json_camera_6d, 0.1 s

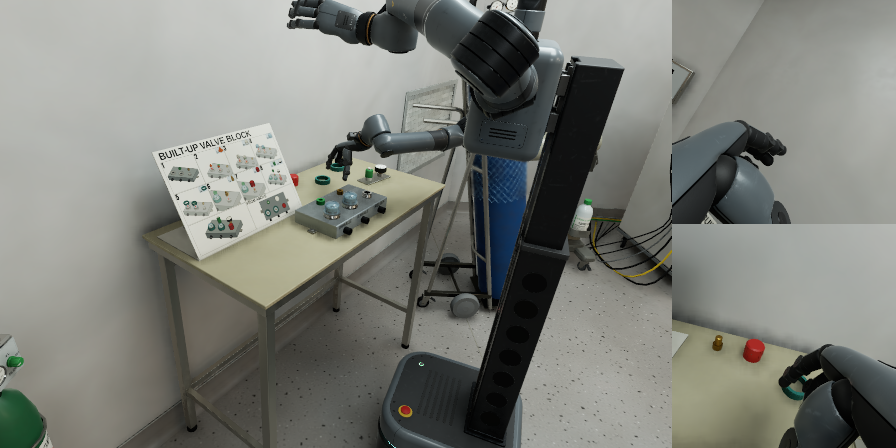R 7 -185 1512, -29 88 38, -51 -48 71, 54, tips 17 -1 124, 28 94 125, 6 44 75, -13 40 67. L -41 -469 996, -44 -24 86, 86 16 49, 96, tips 17 13 122, 29 -106 123, 6 -107 125, -18 -107 121. Base. Camera 1493, 5 -88 -47
{"right": {"position": [0.007, -0.185, 1.512], "rotation": [-0.809, -0.015, -0.588, -0.510, -0.480, 0.714], "gripper": 0.054, "thumb": [0.017, -0.001, 0.124], "index": [0.028, 0.094, 0.125], "middle": [0.006, 0.044, 0.075], "ring": [-0.013, 0.040, 0.067]}, "left": {"position": [-0.041, -0.469, 0.996], "rotation": [0.256, -0.957, -0.136, 0.859, 0.161, 0.486], "gripper": 0.096, "thumb": [0.017, 0.013, 0.122], "index": [0.029, -0.106, 0.123], "middle": [0.006, -0.107, 0.125], "ring": [-0.018, -0.107, 0.121]}, "base": [0.000, 0.000, 0.000]}

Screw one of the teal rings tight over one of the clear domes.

{"right": {"position": [-0.007, -0.193, 1.543], "rotation": [-0.761, 0.130, -0.635, -0.615, -0.455, 0.644], "gripper": 0.054, "thumb": [0.017, -0.002, 0.124], "index": [0.028, 0.094, 0.125], "middle": [0.006, 0.044, 0.074], "ring": [-0.013, 0.040, 0.067]}, "left": {"position": [-0.041, -0.469, 0.995], "rotation": [0.257, -0.957, -0.136, 0.859, 0.161, 0.486], "gripper": 0.096, "thumb": [0.017, 0.013, 0.122], "index": [0.029, -0.106, 0.124], "middle": [0.006, -0.107, 0.125], "ring": [-0.018, -0.107, 0.121]}, "base": [0.000, 0.000, 0.000]}
